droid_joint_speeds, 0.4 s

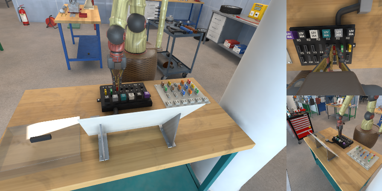R joints 19 3 35 112 0 30 -26, 441 -137 96, 1 0 -100, 13 -99 0, 8. Torso joints 268. Camera 1174 -133 606, -77 16 -61, 13 99 9

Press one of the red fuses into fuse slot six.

[0.00, 0.03, 0.02, -0.01, 0.00, -0.03, 0.00, 1.00, 0.000]
